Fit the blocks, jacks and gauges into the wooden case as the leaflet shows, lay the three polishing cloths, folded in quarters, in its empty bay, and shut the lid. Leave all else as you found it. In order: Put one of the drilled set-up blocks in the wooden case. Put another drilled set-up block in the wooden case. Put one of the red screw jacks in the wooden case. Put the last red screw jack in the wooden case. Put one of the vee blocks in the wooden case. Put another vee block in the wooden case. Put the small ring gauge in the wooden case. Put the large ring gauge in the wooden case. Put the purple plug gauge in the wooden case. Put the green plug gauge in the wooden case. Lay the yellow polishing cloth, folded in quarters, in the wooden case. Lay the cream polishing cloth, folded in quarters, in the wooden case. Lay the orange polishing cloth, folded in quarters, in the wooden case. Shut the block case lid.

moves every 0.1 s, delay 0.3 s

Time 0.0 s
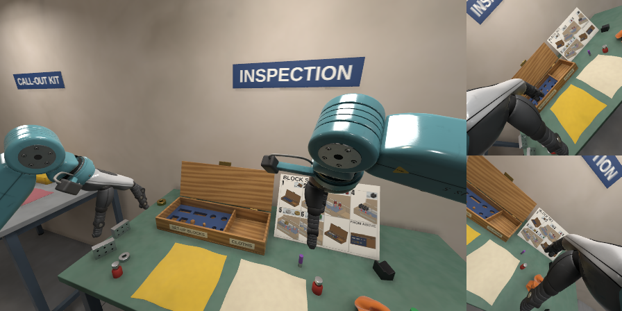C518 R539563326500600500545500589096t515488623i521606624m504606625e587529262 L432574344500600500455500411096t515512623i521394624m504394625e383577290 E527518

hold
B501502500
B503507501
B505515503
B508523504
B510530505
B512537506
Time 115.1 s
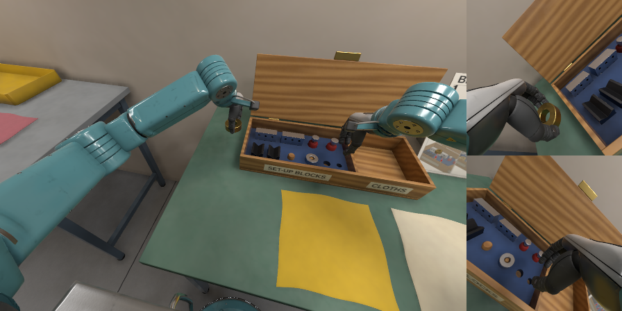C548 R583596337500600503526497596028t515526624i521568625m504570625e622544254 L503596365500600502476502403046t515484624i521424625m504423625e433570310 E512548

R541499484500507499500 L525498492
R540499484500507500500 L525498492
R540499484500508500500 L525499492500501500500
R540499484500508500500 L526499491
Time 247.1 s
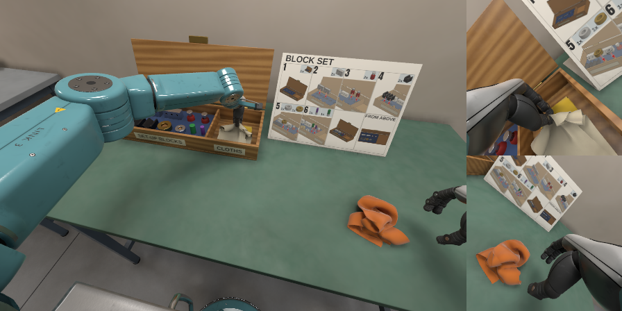C548 R606598285500600500538500593056t515511624i521582626m504582625e631542197 L504610385501600502485502401000t512462624i521451625m502451625e444549315 E512548

L502510509499496500500
L502510509499496500500
L502509508500496500500
L501507505500497500500
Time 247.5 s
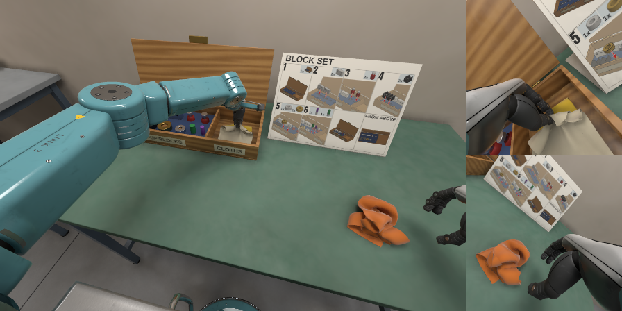C548 R606598285500600500538500593056t515511624i521582626m504582625e631542197 L505614389501600501491501400000t512462624i521451625m502451625e451552314 E512548

L501504504500498500500
L500503503
hold
hold
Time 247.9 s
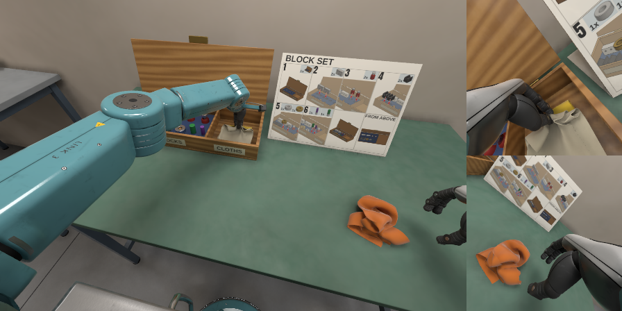C548 R606598285500600500538500593056t515511624i521582626m504582625e631542197 L505617392501600500495500400000t512462624i521451625m502451625e458555312 E512548

L500500500
hold
Lt508464482
Lt506474488i498514493m503505496
Lt504494497i499494500m501494499
Lt503508500i500490499m501486500
Lt504512501i500484500m501486500
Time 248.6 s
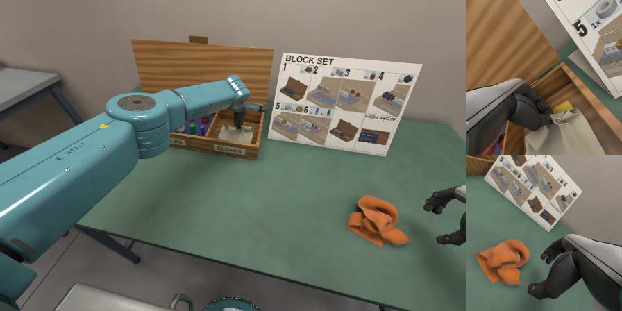C548 R606598285500600500538500593056t515511624i521582626m504582625e631542197 L505618392501600500495500400000t512462624i521451625m502451625e458555312 E512548

Lt503514501i500485500m501488501
Lt501506501i500492501m501495501
Lt500501500i500499500
Lm500501500
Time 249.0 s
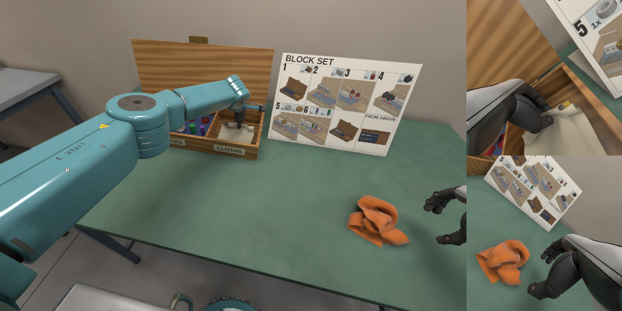C548 R606598285500600500538500593056t515511624i521582626m504582625e631542197 L505618392501600500495500400017t515469624i521438625m504437625e458555312 E512548

hold
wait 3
L500499501
L501497502
L501494502
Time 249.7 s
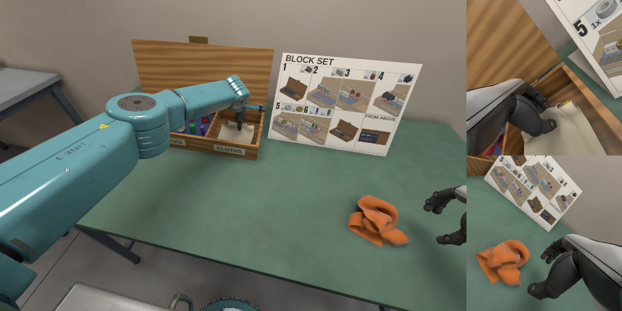C548 R606598285500600500538500593056t515511624i521582626m504582625e631542197 L505618392501600500495500400023t515472624i521434625m504434625e458555312 E512548

L501491502
L500488502
L500486502
L500486501
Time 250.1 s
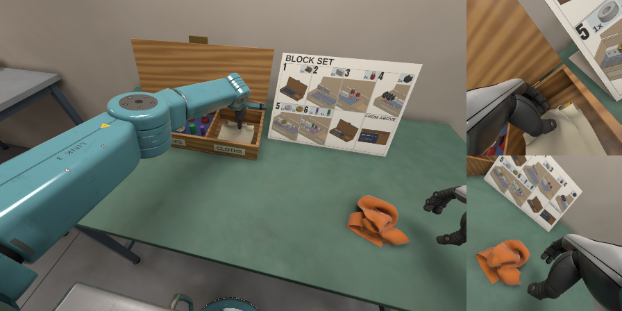C548 R606598285500600500538500593056t515511624i521582626m504582625e631542197 L506615393501600500495500400023t515472624i521434625m504434625e459554311 E512548

L500487501
L500488501
L500490501
L500494500
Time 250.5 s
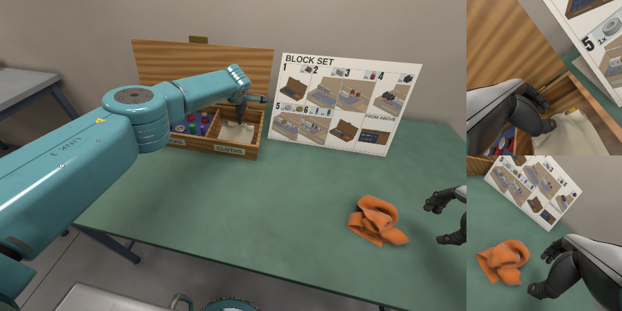C548 R606598285500600500538500593056t515511624i521582626m504582625e631542197 L506610393501600500495500400023t515472624i521434625m504434625e459551312 E512548

L500497500
L500498500
hold
hold
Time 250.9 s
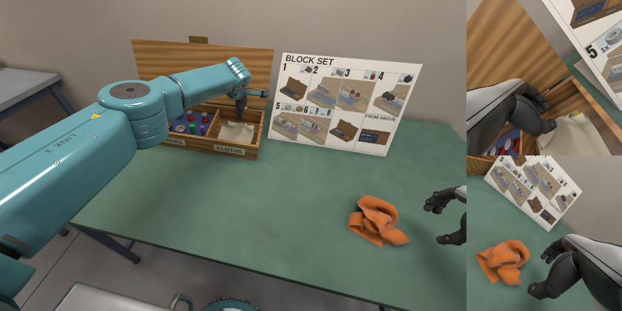C548 R606598285500600500538500593056t515511624i521582626m504582625e631542197 L506607394501600500496500400023t515472624i521434625m504434625e458550312 E512548

hold
L500500499t500496500i500504500m500505500
L499500497
L497500496t500496500i500504500m500505500
L497500496t500496500i500504500m500505500
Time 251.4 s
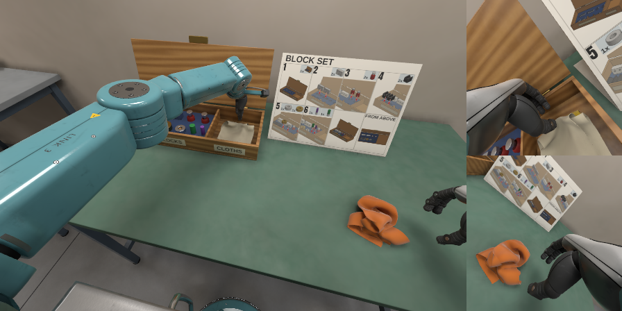C548 R606598285500600500538500593056t515511624i521582626m504582625e631542197 L506606393501600500495500400021t515471624i521435625m504435625e458550312 E512548

L497500496500501500500t499496500i500504500m500505500
L497500495t499496500i500504500m500505500
L496499495499501501500t500496500i500504500m500505500e491494502
L497499495t500496500i500504500m500505500
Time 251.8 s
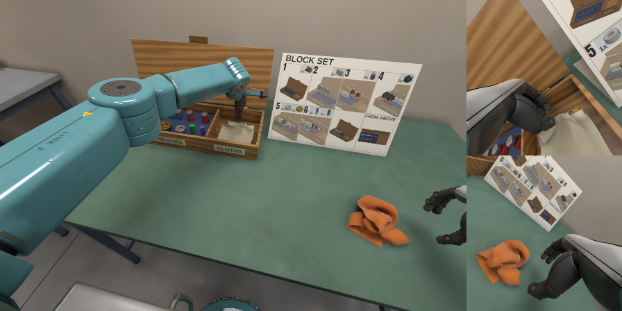C548 R606598285500600500538500593056t515511624i521582626m504582625e631542197 L505606392501600500495500400010t515466624i521441625m504442625e453549313 E512548

L497500495500501500500t500496500i500505500m500504500
L497500495t500496500i500505500m500503500
L496500495500501500500t500495500i500504500
L497499495t500495499i500503499m500502499
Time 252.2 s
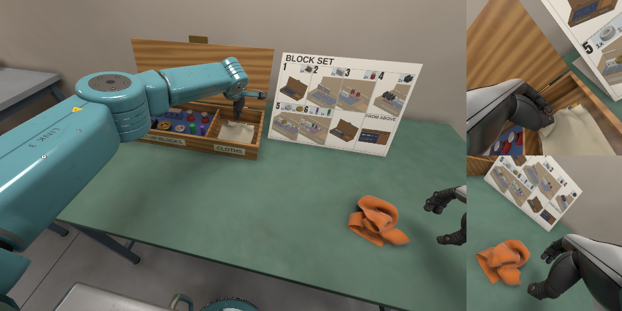C548 R606598285500600500538500593056t515511624i521582626m504582625e631542197 L503606389500600500494500400000t515461624i521445625m504448626e449547314 E512548

L497500495500501500500t502484493i499511495m500506497
L497500495t502482493i499513495
L497500495499501500500t501491497i499507498m500502499
L497499495t501499499i500502499m500499500
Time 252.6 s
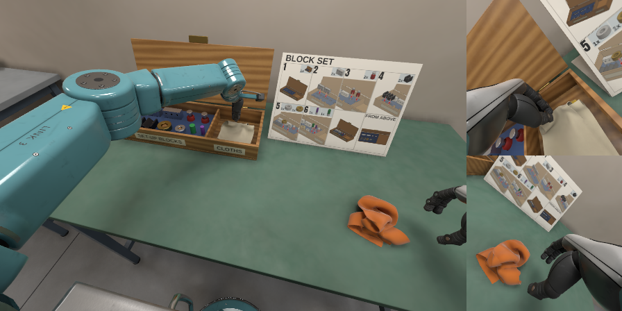C548 R606598285500600500538500593056t515511624i521582626m504582625e631542197 L502606387500600500492500400000t515457624i521449625m504451625e445547315 E512548

L497500495500501500500i500501499
L497500495500501500500t501498499i500502499
L497500495500501500500
L497499495500501500500
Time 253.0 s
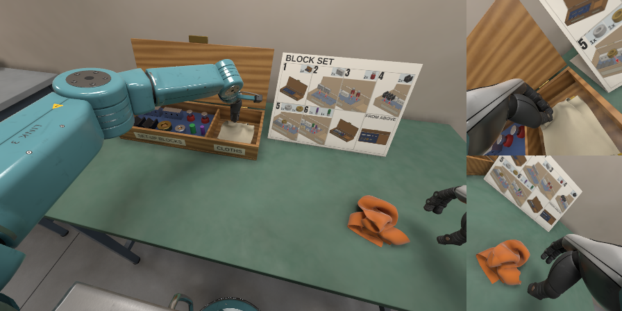C548 R606598285500600500538500593056t515511624i521582626m504582625e631542197 L501606385500600500491500400000t515458624i522448625m504450625e442546315 E512548

L496500495
L497500495500501500500
L497501496
L497502496500501500500
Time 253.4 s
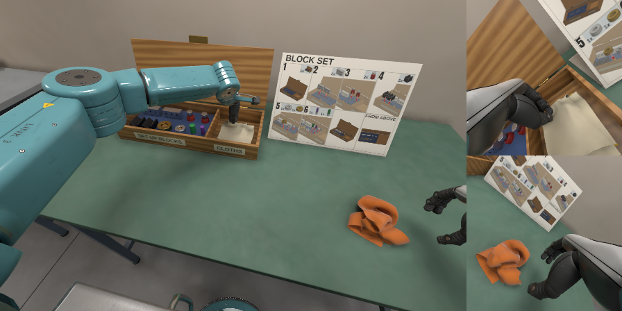C548 R606598285500600500538500593056t515511624i521582626m504582625e631542197 L499605383500600500490500401000t515458624i522448625m504450625e438546315 E512548

L497503496
L497502495499501500500
L497502496
L498504497
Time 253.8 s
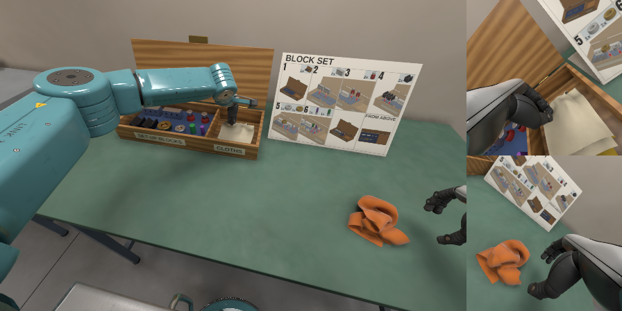C548 R606598285500600500538500593056t515511624i521582626m504582625e631542197 L498606381500600500488500401000t515458624i522448625m504450625e436546315 E512548

L499506499
L499506500
L499506500
L499506500
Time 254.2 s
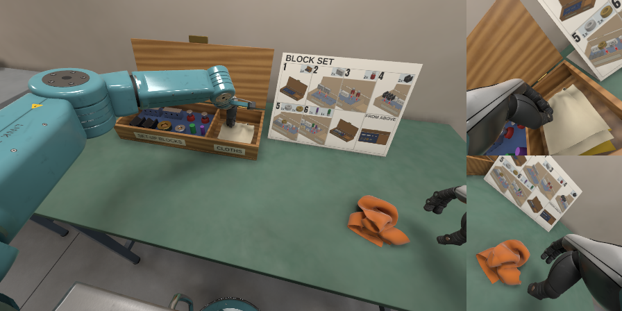C548 R606598285500600500538500593056t515511624i521582626m504582625e631542197 L497608380500600499488499401000t515458624i522448625m504450625e434546315 E512548

L499506501
L500505501
L500505501
L500505502t501490497i499507498m501505499
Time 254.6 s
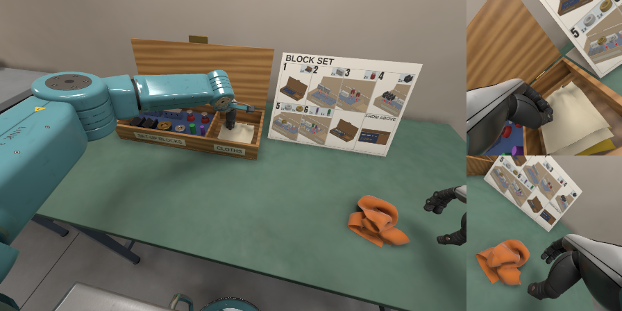C548 R606598285500600500538500593056t515511624i521582626m504582625e631542197 L497610380500600499488499401000t515458624i522448625m504450625e434548315 E512548

L499505502t503477490i498516493m501509496
L498504503t505466482i497523488m501513494
L498502505t505468482i498523487
L499501506
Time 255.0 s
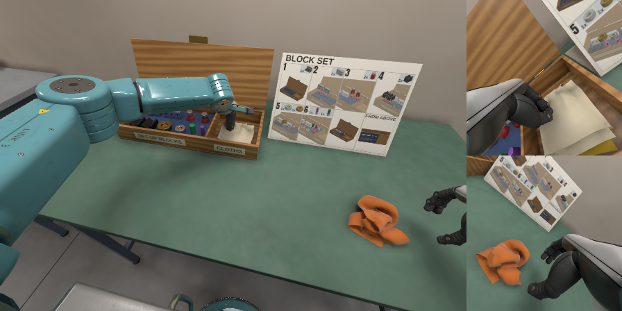C548 R606598285500600500538500593056t515511624i521582626m504582625e631542197 L497612381500600499488499401000t515457623i521449626m504452625e435549315 E512548

L499501506
L498501506
L498501505
L498501505
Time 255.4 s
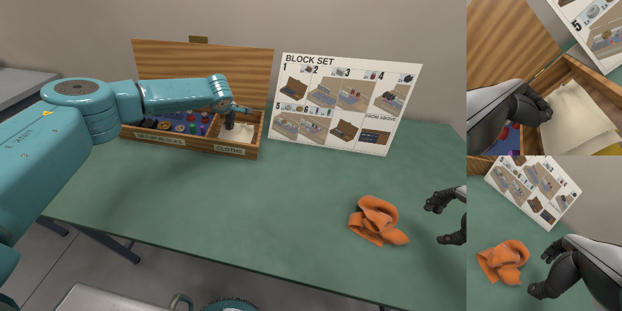C548 R606598285500600500538500593056t515511624i521582626m504582625e631542197 L496613383500600499488499401000t514454623i521450625m505453625e436550315 E512548

L498501505
L498501506
L498501506
L498501506e504497500
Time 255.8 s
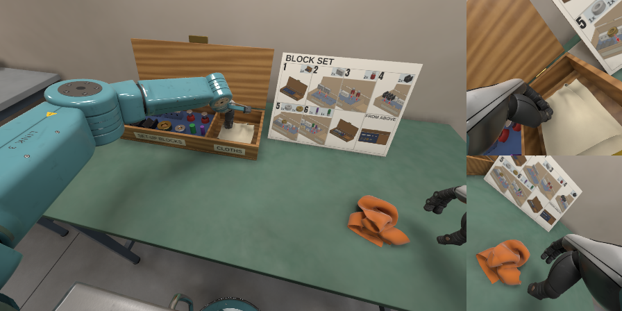C548 R606598285500600500538500593056t515511624i521582626m504582625e631542197 L495614385500600499488499401000t514454623i521449625m505453625e437550315 E512548

L498501505
L498500505
L499501505
L499501506
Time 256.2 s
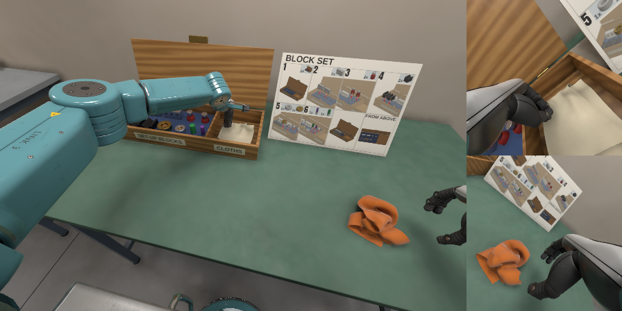C548 R606598285500600500538500593056t515511624i521582626m504582625e631542197 L494614388500600499488499401000t514454623i521449625m505453625e439550315 E512548

L498501506
L498500506
L498500506
L499500505
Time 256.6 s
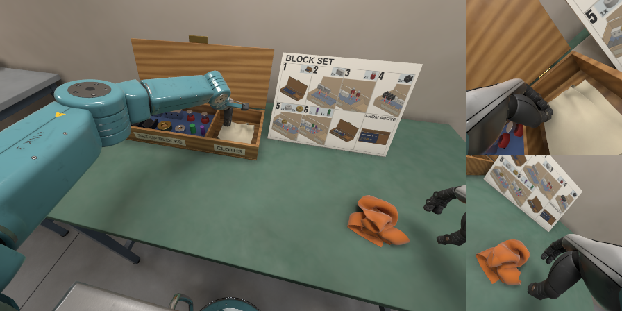C548 R606598285500600500538500593056t515511624i521582626m504582625e631542197 L493614390500600499488499401000t514454623i521449625m505453625e440551315 E512548

L498500505
L498499505
L499497503
L500495501
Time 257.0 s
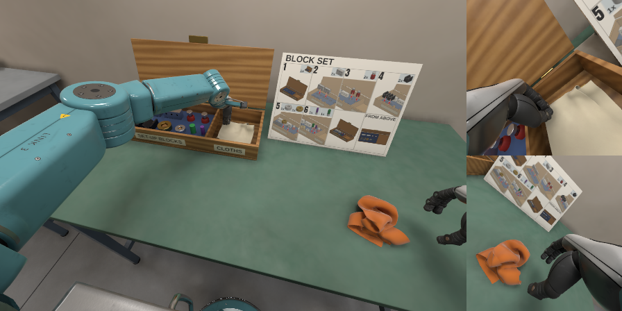C548 R606598285500600500538500593056t515511624i521582626m504582625e631542197 L493614392500600499488499401000t514454623i521449625m505453625e442551314 E512548

L500494500
L500494500
L500494500
L500494500
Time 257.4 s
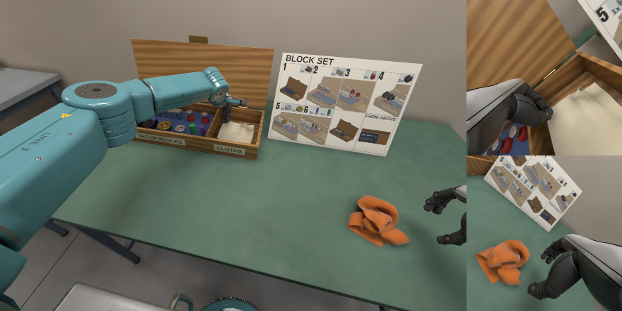C548 R606598285500600500538500593056t515511624i521582626m504582625e631542197 L492613393500600499488499401000t514454623i521449625m505453625e442551314 E512548

L500494500
L501494499
L501494499
L500494500t503484492i499513494m500503497
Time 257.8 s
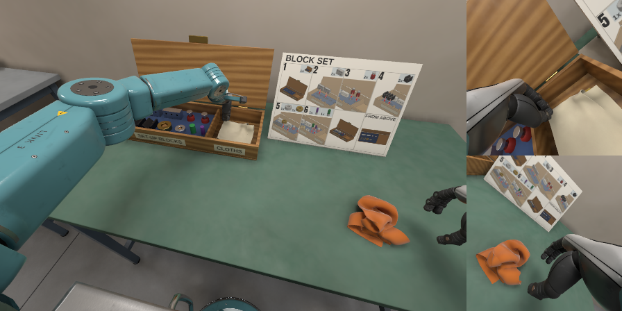C548 R606598285500600500538500593056t515511624i521582626m504582625e631542197 L492610393500600499488499401000t514454623i521449625m505453625e442550315 E512548

L500494500t502489495i500509496m499501498
L500494500t501494497i499506498m499500499
L500494500t500498498i498503499m499499500
L500494500t500502500i499501500m500498501
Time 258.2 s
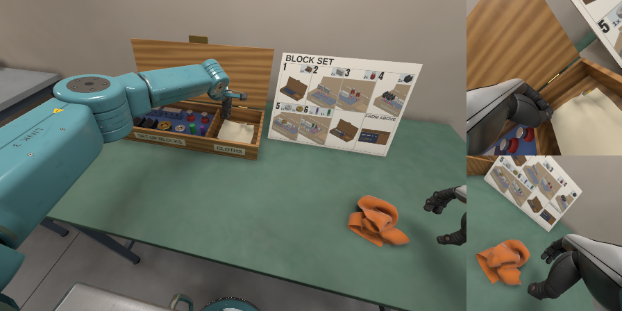C548 R606598285500600500538500593056t515511624i521582626m504582625e631542197 L493608393500600499488499401000t515454622i524450625m504452625e441548315 E512548

L500494499t500502500
L500494499i500501500
L500494500
L500494500
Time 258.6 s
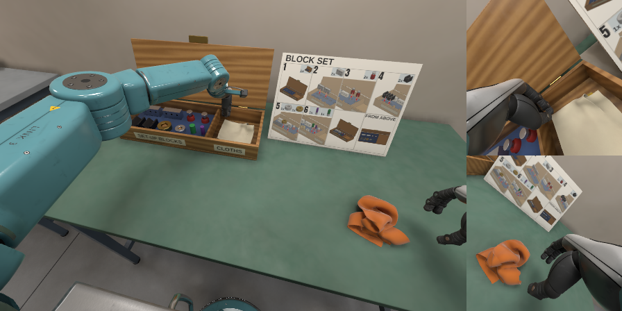C548 R606598285500600500538500593056t515511624i521582626m504582625e631542197 L493605393500600499488499401000t514457622i523448626m503450625e441547315 E512548

L500495500t500499500i499502499
L500497500m500501500
L500498500
hold
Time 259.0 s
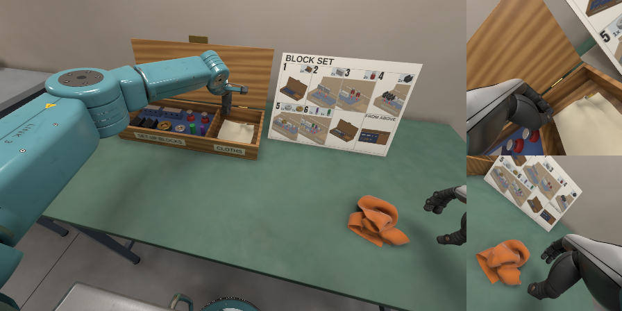C548 R606598285500600500538500593056t515511624i521582626m504582625e631542197 L493603393500600499488499401000t514458623i523449626m503450625e440546315 E512548

hold
R500502500500501499500t500502500i500499500m500499500 L499497497
R500503500t500506500i500495500m500495500 L499493493t500502500i500498500m500498500
R500505499500502500500 L497488488500501500500t500511501i501489501m499489500
